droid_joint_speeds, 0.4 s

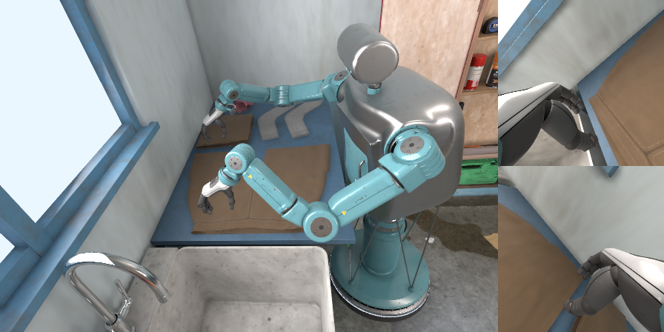R joints 74 44 -39 89 48 -86 28, 640 -330 968, 0 0 -100, 100 -5 0, 55, tips 15 12 124, 21 81 125, 4 82 125. L joints 70 7 -29 87 21 -100 23, 640 110 968, 0 0 -100, -99 14 0, 55, tips 15 -11 124, 21 -81 125, 4 -82 125. Torso joints 227. Base. Camera 512 797 1634, 1 -79 -61, -98 12 -17

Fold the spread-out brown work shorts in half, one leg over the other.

[0.10, -0.17, -0.06, -0.49, -0.10, 0.21, -0.17, 0.43, 0.000, 0.000, 0.000, 0.000, 0.000, 0.000, 0.000, 0.000, 0.000, 0.18, 0.04, -0.27, -0.45, 0.20, 0.42, 0.02, 0.43, 0.000, 0.000, 0.000, 0.000, 0.000, 0.000, 0.000, 0.000, 0.000, 0.000, 0.000, 0.000, 0.000]
